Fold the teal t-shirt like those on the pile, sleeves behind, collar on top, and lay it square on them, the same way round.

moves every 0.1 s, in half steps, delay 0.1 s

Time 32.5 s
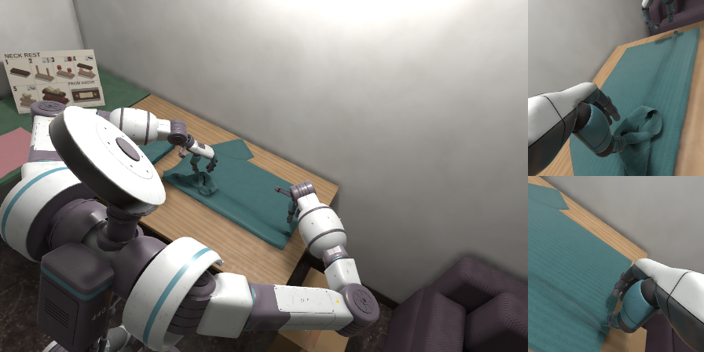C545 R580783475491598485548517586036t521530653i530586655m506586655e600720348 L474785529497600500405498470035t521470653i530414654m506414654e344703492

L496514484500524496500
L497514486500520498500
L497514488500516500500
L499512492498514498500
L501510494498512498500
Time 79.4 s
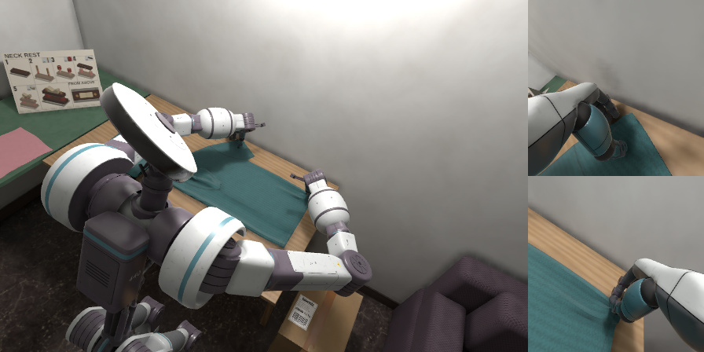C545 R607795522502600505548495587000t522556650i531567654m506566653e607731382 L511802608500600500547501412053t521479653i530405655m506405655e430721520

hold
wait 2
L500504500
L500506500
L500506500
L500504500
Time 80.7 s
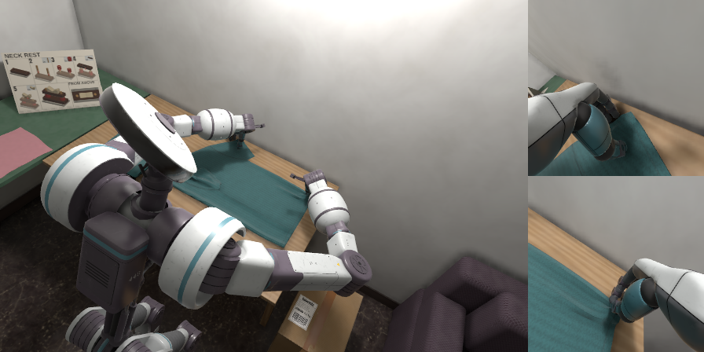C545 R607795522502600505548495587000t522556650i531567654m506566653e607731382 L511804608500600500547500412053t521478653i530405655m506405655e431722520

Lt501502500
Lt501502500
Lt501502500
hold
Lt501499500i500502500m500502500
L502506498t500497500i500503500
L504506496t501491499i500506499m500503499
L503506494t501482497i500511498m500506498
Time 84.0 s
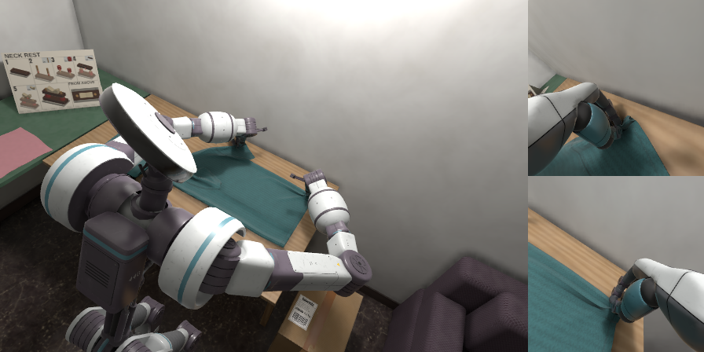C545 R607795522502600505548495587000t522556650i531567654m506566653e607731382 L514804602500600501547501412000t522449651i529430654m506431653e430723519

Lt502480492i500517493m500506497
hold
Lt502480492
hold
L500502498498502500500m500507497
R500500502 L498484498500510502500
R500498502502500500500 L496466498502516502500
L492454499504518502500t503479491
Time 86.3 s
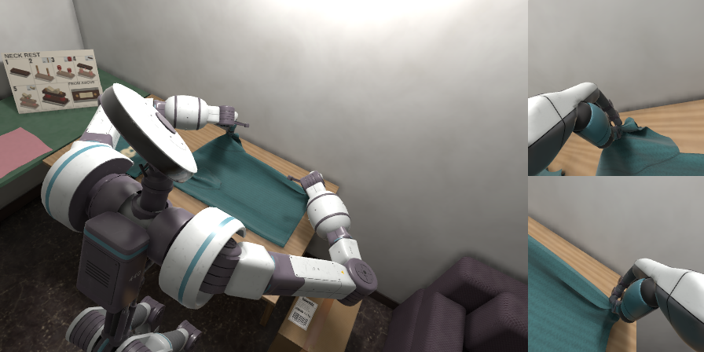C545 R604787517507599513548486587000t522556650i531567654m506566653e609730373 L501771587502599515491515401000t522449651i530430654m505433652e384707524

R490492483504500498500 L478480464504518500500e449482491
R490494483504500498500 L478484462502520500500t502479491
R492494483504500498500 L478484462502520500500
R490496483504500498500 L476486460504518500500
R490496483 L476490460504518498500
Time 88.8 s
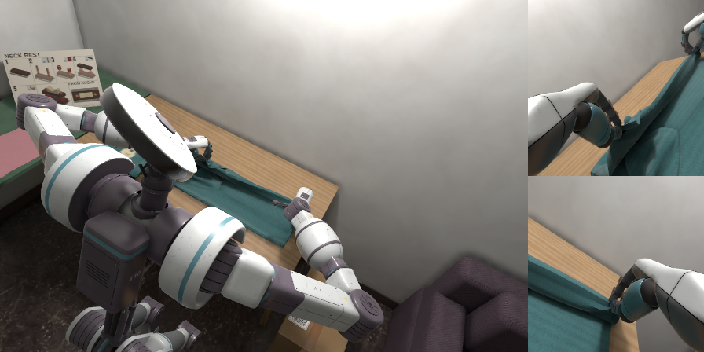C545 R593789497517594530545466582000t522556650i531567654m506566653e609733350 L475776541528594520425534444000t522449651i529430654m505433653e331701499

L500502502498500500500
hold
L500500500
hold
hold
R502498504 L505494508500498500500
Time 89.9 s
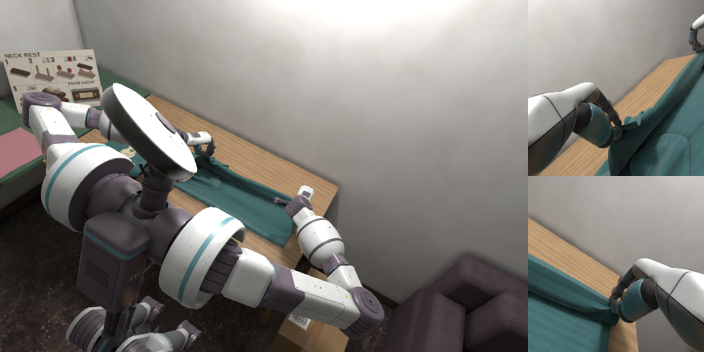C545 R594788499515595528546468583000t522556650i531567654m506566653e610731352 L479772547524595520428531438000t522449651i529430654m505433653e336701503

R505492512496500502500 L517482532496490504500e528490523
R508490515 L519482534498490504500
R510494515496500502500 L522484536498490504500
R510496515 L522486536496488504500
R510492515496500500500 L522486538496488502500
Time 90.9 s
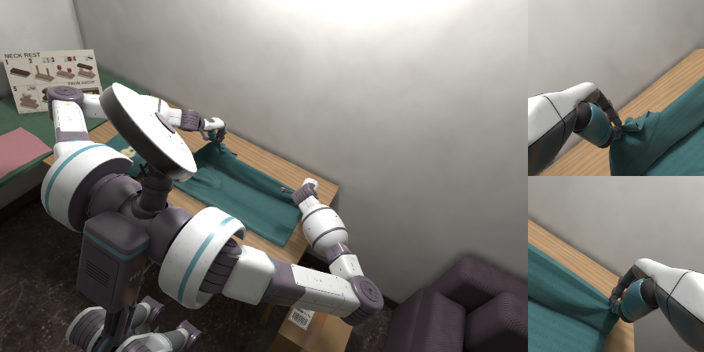C545 R598785507512597522547475585000t522556650i531567654m506566653e610730360 L489767566514598517439522424000t522449651i529430654m505433653e353699514

R507498509498500500500 L515500527498492502500
R505498510498500500500 L512500523
L507500513500498500500
hold
hold
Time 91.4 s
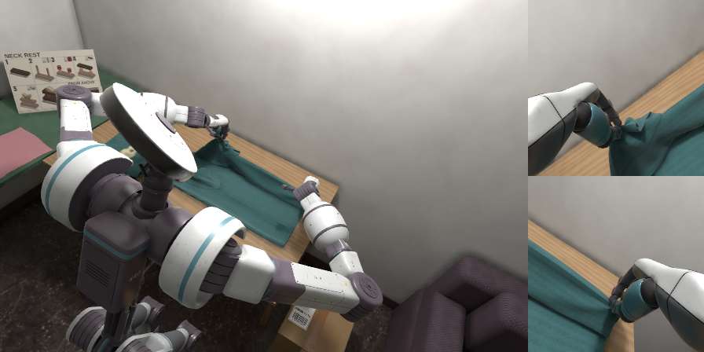C545 R599785508511597521547476585000t522556650i531567654m506566653e610730362 L492767570512598517441521422000t522449651i529430654m505433653e357700516

hold
hold
hold
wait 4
R502500504498500500500 L503498506498498500500
R505498508 L505496512498496500500
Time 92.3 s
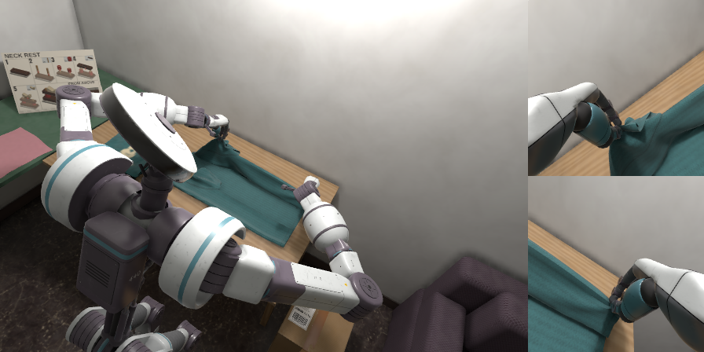C545 R599785508511597521547476585000t522556650i531567654m506566653e610730363 L492767570512598517441521422000t522449651i529430654m505433653e357700516

R505498512498500502500 L510496515498496502500
R505498512496500502500 L510496517498496502500
R507498511496500502500 L512494519496494502500
R507498513 L510494521496494502500
R507498513498500502500 L512494521496494502500
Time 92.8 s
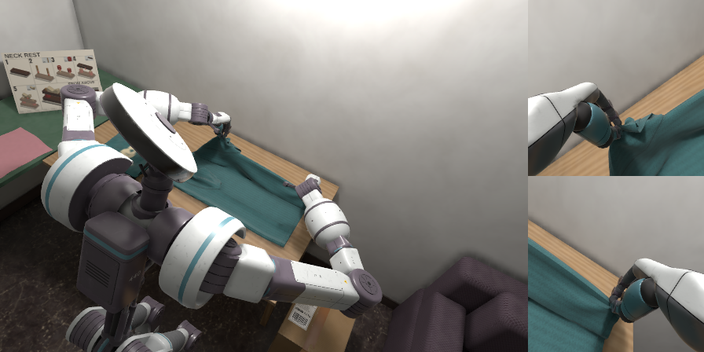C545 R601784511510598519547479586000t522556650i531567654m506566653e610729366 L494765575510598515445518419000t522449651i529430654m505433653e362699518

R507496513496500502500 L510494521498494502500e521492510
R509496513 L510494519498494502500e521490510
R507498511496500500500 L510494519498494502500
R505498510 L510496515498496502500
R505498508498500500500 L507496513498496502500
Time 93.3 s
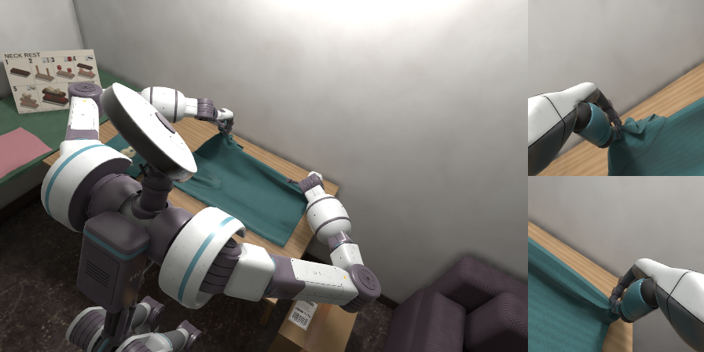C545 R603784515508598516547482586000t522556650i531567654m506566653e610729370 L497764580507599513449515415000t522449651i529430654m505433653e368698521

R504498504 L503496508
hold
R500500500
hold
hold
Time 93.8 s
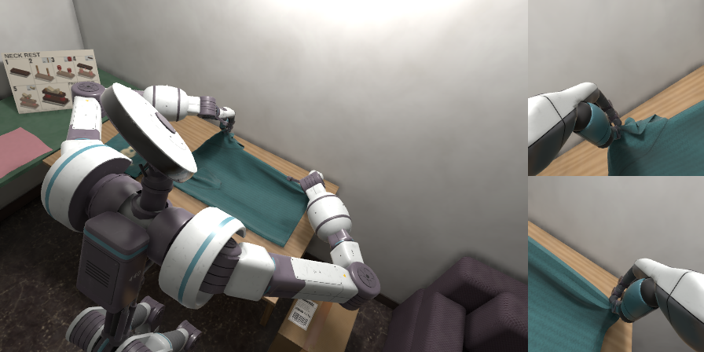C545 R603784515508598515547483586000t522556650i531567654m506566653e610729371 L497764581507599512450514415000t522449651i529430654m505433653e369698521

hold
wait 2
R500500498 L500506498
R498502496 L498512496500502498500
R498506496502500500500e502496496 L495516492502504498500
R498506496 L495516492
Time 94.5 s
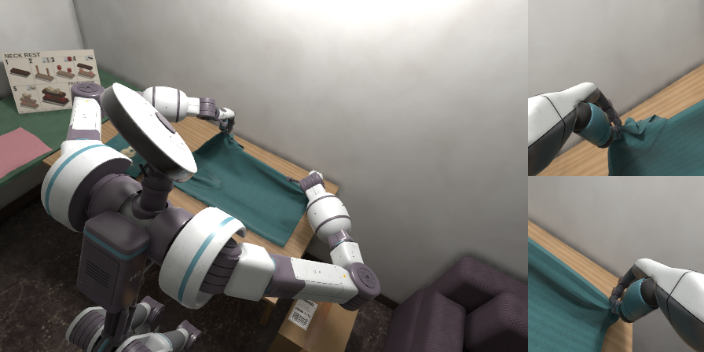C545 R603784515509598516547482586000t522556650i531567654m506566653e610729370 L497766580508599513448515416000t522449651i529430654m505433653e368699521

R497504494 L495518488502504498500
R495506492502500500500 L493518489502504498500
R495506492504500498500 L491518487504504498500
R495506492504500498500 L490518485504506498500
R495506490504500498500 L490518481504508498500
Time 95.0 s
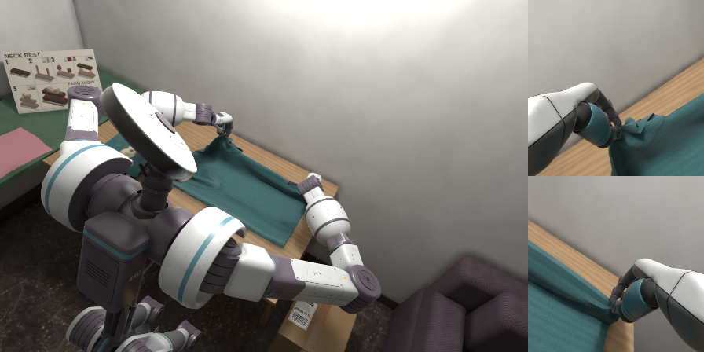C545 R602786513510598518547480586000t522556650i531567654m506566653e610729368 L495771577510598515446518418000t522449651i529430654m505433653e364701519

R495504488504500498500 L490516481504508498500
R495506488504500498500 L488518479504508498500
R495506488504500498500 L488518477506510495500
R493506487504500498500 L485518475506510495500e473504487
R490506485506500497500 L483518474506510495500e470502485
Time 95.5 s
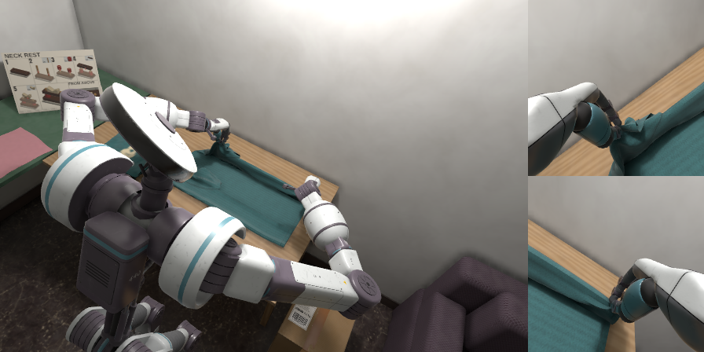C545 R601787510512597522547475585000t522556650i531567654m506566653e610731364 L492775571514597518440523424000t522449651i529430654m505433653e358704516

R490506485506500497500 L485518471506512495500
R492506485506500497500 L483520470506512495500
R492506485506500497500 L481518470506512495500
R492508485506500497500 L481518470503512494500
R490508483506500497500 L483518470503512494500
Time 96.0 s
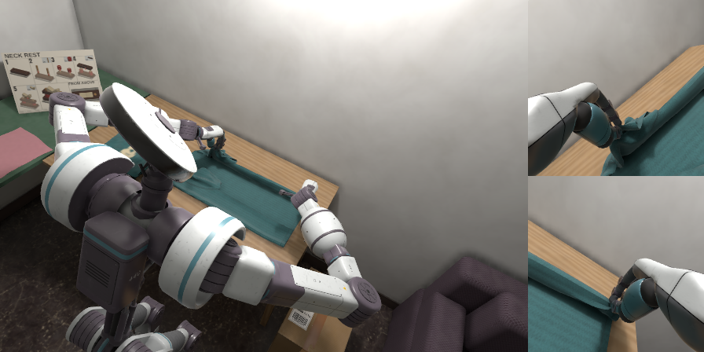C545 R598789506514595527546470584000t522556650i531567654m506566653e609732358 L488779564521595521433530432000t522449651i529430654m505434653e349706511

R490508483506500497500 L483520468504512496500
R492510483504500498500 L481520468506514495500
R492510485504500498500 L481520470505514493500
R490510485504500498500 L481520472503512494500
R492508485504500498500 L485520471502512496500
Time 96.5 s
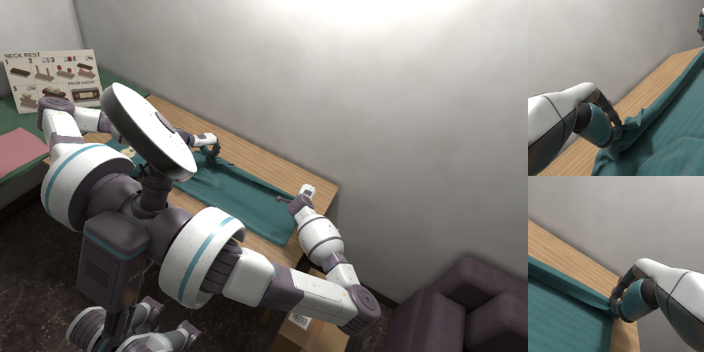C545 R596791502516594531545465582000t522556650i531567654m506566653e608734353 L483785554529593522427536442000t522449651i529430654m505434653e341708505

R494508484504500498500e501500486 L485518473502510498500e481498486
R493510487504500498500e501500488 L485518475502510498500e483500488
R493508489504500498500 L488516479502510496500e483504486
R493508491 L488516481502508496500e485504487
R497504494 L491510489e491502493
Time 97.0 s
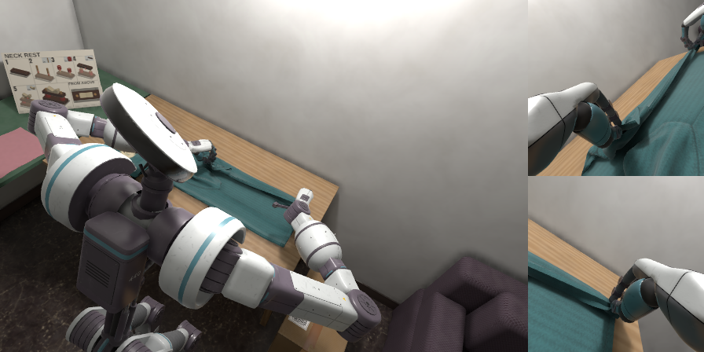C545 R594793499518592534544462581000t522556650i531567654m506566653e608735350 L480789549533592522423539449000t522449651i529430654m505434653e336709501

hold
L502500500
hold
hold
R500500500502500500500
hold
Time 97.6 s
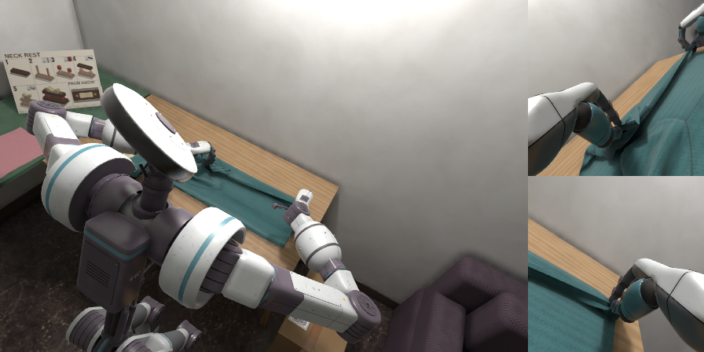C545 R594793499518592534544462581000t522556650i531567654m506566653e608735350 L479790548533592521423539449000t522449651i529430654m505434653e336709501

R500502498 L498500498500502500500
R498502496 L497500492500506500500
R497504494500500498500 L495502488500508500500
R497504492502500498500 L492504485500510500500
R495504492 L490504483502510498500
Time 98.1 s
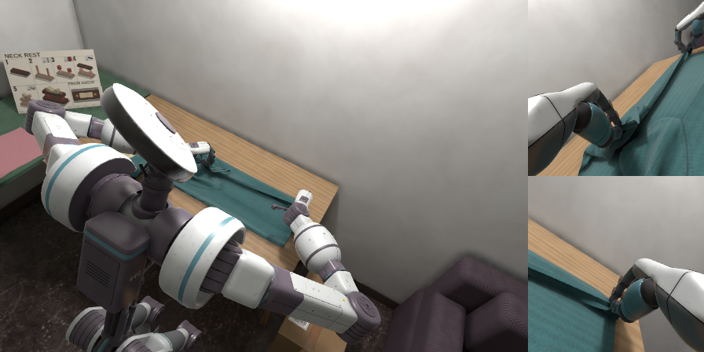C545 R594794498519592534544461581000t522556650i531567654m506566653e608736348 L479790546534592520421539453000t522449651i529430654m505434653e335708500

R495506492 L490504483502510498500m501505498
R495506490502500498500 L490508483500512500500
R495508490 L492508483500512500500
R497508492 L492510483500512500500i500518493
R497508492502502500500 L492510485500512500500
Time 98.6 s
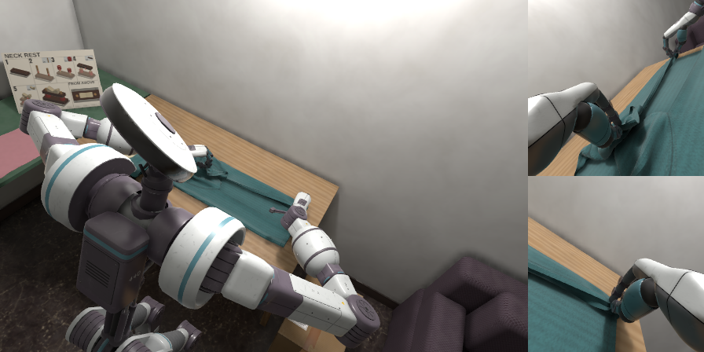C545 R592795496520591536544459580000t522556650i531567654m506566653e607737346 L476792542537591517417541461000t522449651i529430654m506434653e332707498

R497506492 L493510487500510500500
R495506494502500498500 L495510486498510500500
R498506496 L495510488498508500500t503478491
R498506496 L497508492500506500500
R500504496 L497508494500506500500
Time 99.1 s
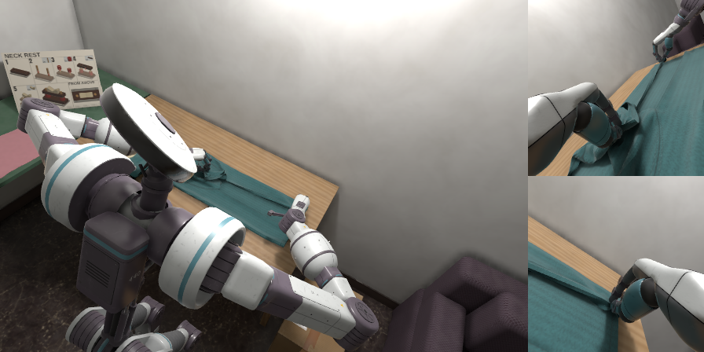C545 R592797494521591537544458579000t522556650i531567654m506566653e606738345 L475794538538591514414540468000t522449651i529430654m506434653e332706498

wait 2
Lm501506498
hold
Lt503477490
Li500518493m500506497
hold
Rt502516494i498487495m501495498 L498500500t502480492i500517494m500505498
R498498498t501505498i499494497m500499499 L496498498t501490496i501509496m500500499
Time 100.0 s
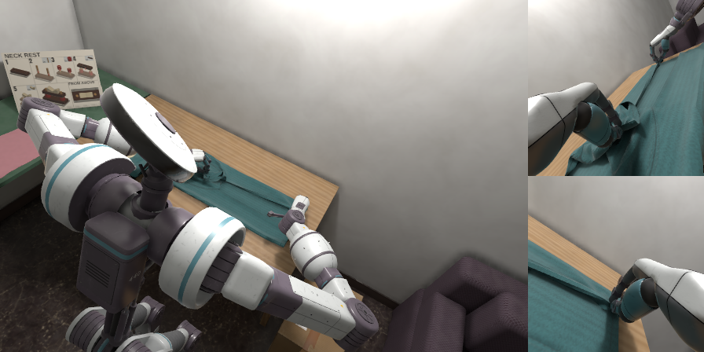C545 R592797494521591537544458579000t522556650i531567654m506566653e606738345 L475795537538591513414541470000t522449652i529431654m506434653e332705499

R498496496t500492502i499503500m500505501 L496496498500498502500t500503501i501500500m500495501
R497494494500500502500t499487503i499506501m500507501 L496494498t499508501i501495500m500492501
R497496494498500502500t500487503i499505501 L496494498i500497500m500494501
R497496494t500490502i500506501m500506501 L496496498t499509501i500494500m500494501
R496496496t500496500i500503500m500502500 L496496498498500502500t500504500i500498500m500498500
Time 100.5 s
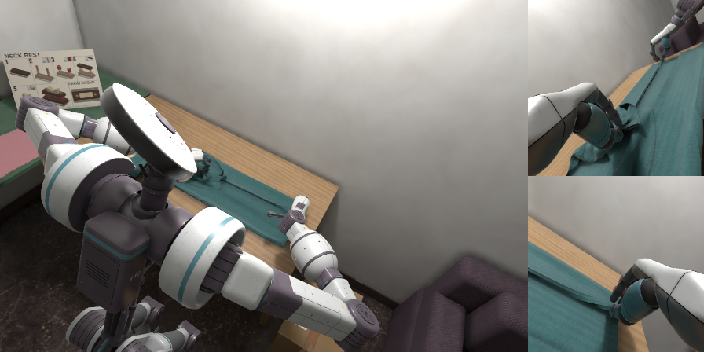C545 R591797492520591536544459580010t521543653i530573655m506573654e606737344 L473794537537592513413540470009t521457653i530427654m506427654e331704498

R496496496498500500500t500495500i500505500m500504500 L496496498t500505500i500495500m500496500
R498496496498500502500t500499500i500502500m500501500 L496494498t500502500i500497500
R499496494t500496500i500504500m500504500 L496496496t500505500i500495500m500495500
R497494494t500498500i500502500 L496496496500500502500t500503500i500497500m500497500
R497496494498500500500t500495500i500505500m500505500 L496496496t501505500i500495500m500495500
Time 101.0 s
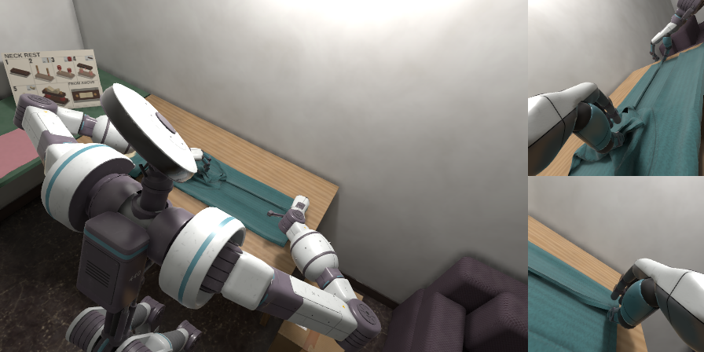C545 R590795491519591536544460580021t521537653i530579655m506578654e607736343 L472793537536592513413539469022t521463653i530421654m506421654e330701498

R498492496496498502500t500498500i500502500m500502500 L498492498498502504500t501502500i500498500m500497500
R497486494492496503500t500496500i500504500m500504500 L500486496497504506500t500505500i500495500m500495500
R497478492490494505500t500498500i500502500m500502500 L504478496497504508500t500503500i500497500m500498500
R497476490488494505500t500495500i500505500m500505500 L503478494495504513500t500505500i500495500m500495500
R497474488489492507500t500499500i500501500m500501500e516460500 L503476494495506515500t500502500i500498500m500498500e525440526
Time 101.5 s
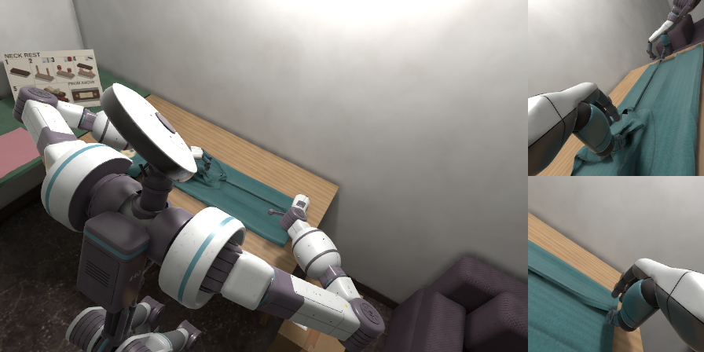C545 R589791489515594530543466584032t521532653i530584655m506584654e609731343 L472789535531595510410532471035t521469653i530414654m505414654e333691502

R497472488487492507500t500496500i500503500m500503500 L503472494495506515500t500505500i500496500m500496500e526438524
R497468488485492508500t500499500i500501500m500501500 L503470492493506515500t500502500i500499500m500499500e530436523
R495468488485490508500t500495500i500504500m500504500 L505470491496506517500t500505500i500496500m500496500e532434523
R497468488484490506500t500499500i500501500m500501500 L505470491496508517500t500502500i500498500m500498500e530440519
R495474488486492505500t500496500i500504500m500504500 L505474491495506515500t500504500i500496500m500496500
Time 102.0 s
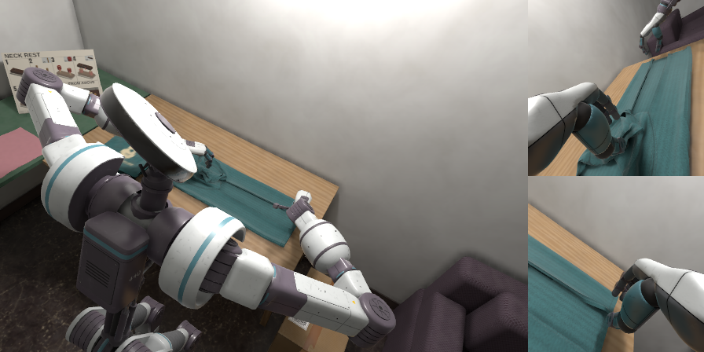C545 R588784486508598520538478590040t521528653i530588655m506588654e613721343 L472782534520598506405521475044t521474653i530410654m505410654e340676507

R495478492488494505500t500495500i500505500m500505500 L503480494497504510500
R498486496 L502490496499504506500
hold
hold
L500500500
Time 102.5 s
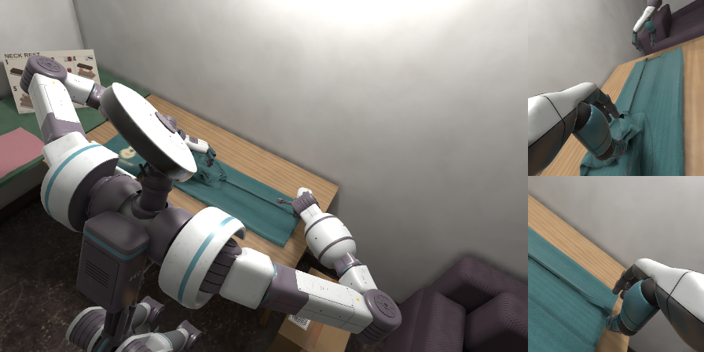C545 R587780484505599514535485593049t521523653i530593655m506593654e614718344 L472778532514599503404514477050t521477653i530407654m505407654e342670509

R500500498t501499500 L504498500t500502500i500499500m500498500
R495500490498492500500t501497500i500503500m500503500 L522496496498502502500t500503500i500497500m500497500e515508511
R492500485496484502500 L544494494498504502500e526516520
R492500481496480502500 L560494494498506502500e539526526
R490500479496480502500 L564492494500506504500e541530526
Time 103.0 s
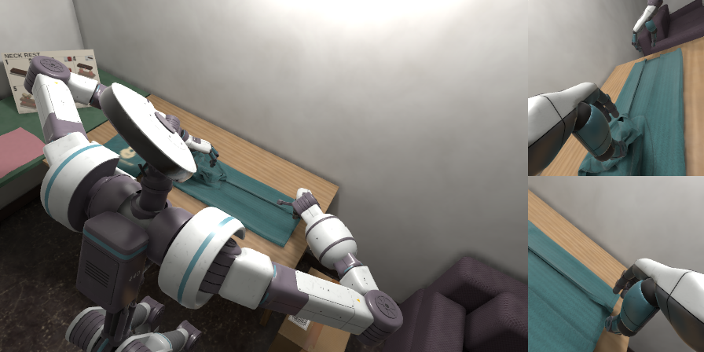C545 R585780482504599512528487595055t522521653i530596655m506596655e614716341 L478777531512599502403513479055t521480653i530404654m505404655e348673512

R488498477496478502500t500499500 L567492491500506504500e551526529
R487500475496476502500 L571492489500508504500
R487500473496474502500 L577494486500508502500
R489498473496474500500 L583490488500508502500
R487502473496474500500 L585496486498508504500e588490534
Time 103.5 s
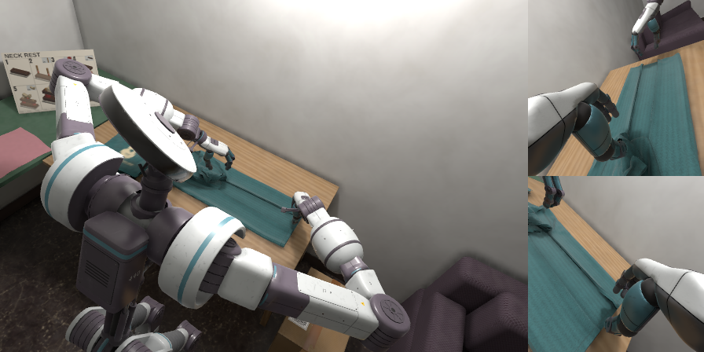C545 R582780475501600509507491599056t521520653i530596655m506596655e615710336 L497776529509600501401509486055t521480653i530404654m505404655e365676521

R487500475496474502500 L589494485500508504500e593486531
R485500475496474502500 L591496483500510502500e597490527
R485502475496474500500 L591494485500510502500e593492521
R485504475496474500500 L591498483500508502500e598496518
R488502477496474500500 L593498481500508502500e598498514
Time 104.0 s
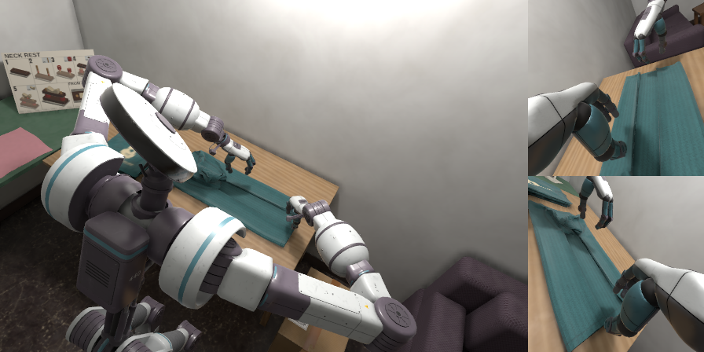C545 R578781468500600506483494598056t521520653i530596655m506596655e615706332 L521774524505600500400505494055t521480653i530404654m505404655e391673527

R488506477496476500500 L592502479500510502500e599504510
R490502481496476500500 L595498481500510502500e595502505
R488506479496478500500 L590506479500508502500e593506501
R488504481496478500500 L588506479500508502500e590508497
R488506483496480500500 L586506479502508502500e586514496
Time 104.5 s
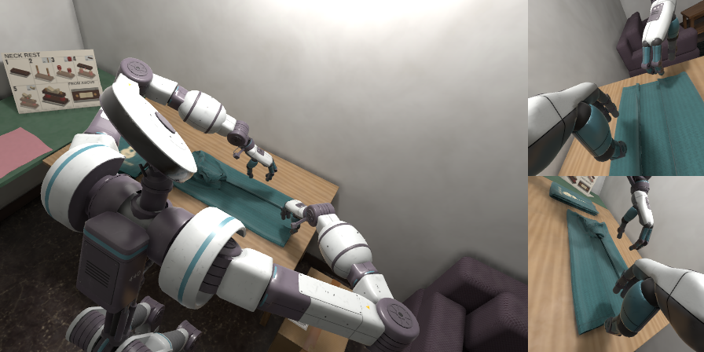C545 R575782462499600503462497592056t521520653i530596655m506596655e615704331 L545775519502600499400502502055t521480653i530404654m505404655e417674528

R490506485498480500500 L582508480502508500500e582516492
R490508485498482500500 L578512480500506500500e577520490
R493506487498484500500 L579508482500506500500e575520487
R491510487498484500500 L572516479500506500500e571530487
R493508491500486500500 L568512481502506500500e565522484
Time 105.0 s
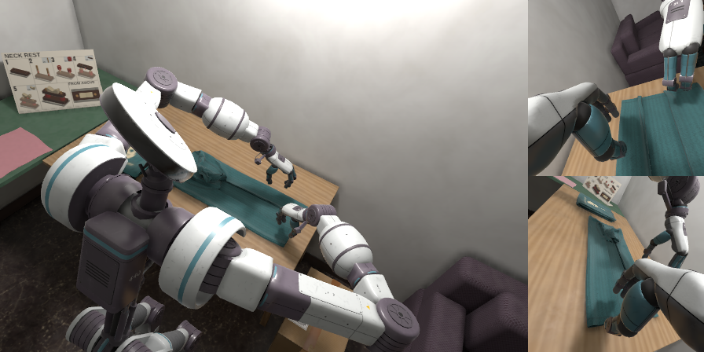C545 R572784458499600501446499584056t521520653i530596655m506596655e615704331 L567778513500600499400500509055t521480653i530404654m505404655e438680525

R493510491498488500500 L563516484502506500500e561522482
R495508490498490500500 L561516484500506500500e556524480
R495512490498490500500 L553520483500506500500
R495510494500490500500 L549518485
R496510496500492500500 L543518490502502500500
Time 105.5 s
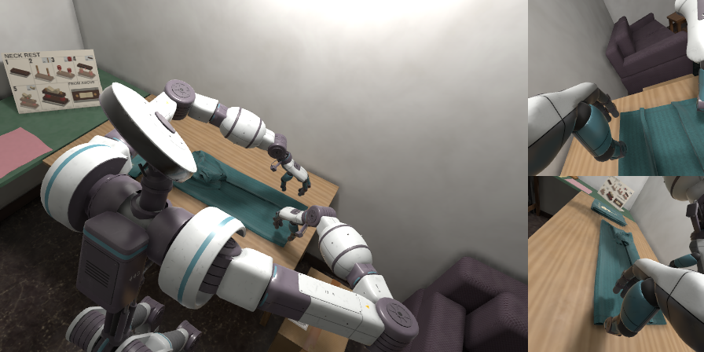C545 R571787456500600500438500578056t521520653i530596655m506596655e615705332 L583782508499600499401500515055t521480653i530404654m505404655e453687520

R496510496500494500500 L539520488500504500500
R498510496500494500500 L535520488
R498510496500494500500 L529520491502502498500
R498510496 L525518491502502498500e525512487
R498510498500498500500 L521518494e523512488
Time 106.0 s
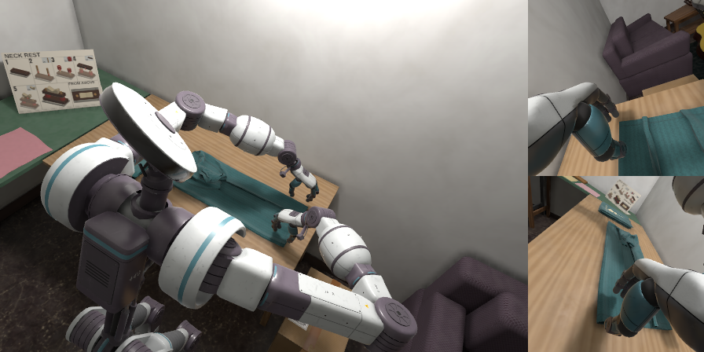C545 R570789455500600500433500574056t521520653i530596655m506596655e615706332 L592787506500600500401500517055t521480653i530404654m505404655e462693516

R500510498500498500500 L518518494e519514490
R500510498500498500500 L512520497500502500500e513516493
R500510500 L508520495e511514493
R500506500500498500500 L508516499e509512493
R500506500 L506512499e506510495
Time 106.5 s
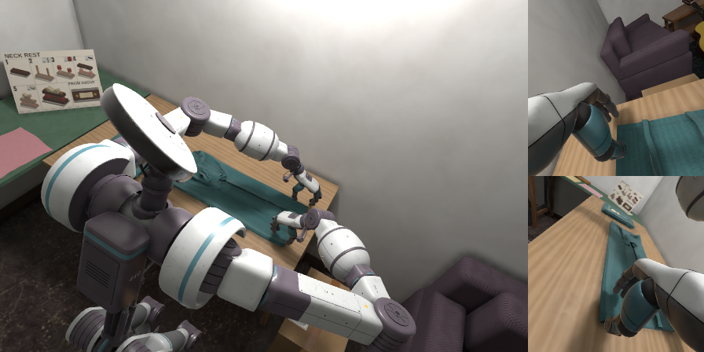C545 R569792455500600500432500573056t521520653i530596655m506596655e615707333 L596792504500600500402500519055t521480653i530404654m505404655e466697513

R500508498 L502514498
R500504500 L502508500
hold
hold
hold
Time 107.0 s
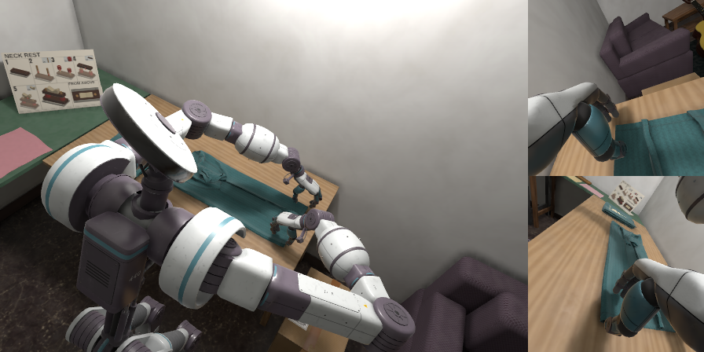C545 R569793454500600500432500573056t521520653i530596655m506596655e615708333 L597794504500600500402500519055t521480653i530404654m505404655e466699513

R500502500 L498502500
R500506500 L498506498
R500510502 L500510498
R500512502 L500512498
R500512502 L500512498
R500510500 L500510496
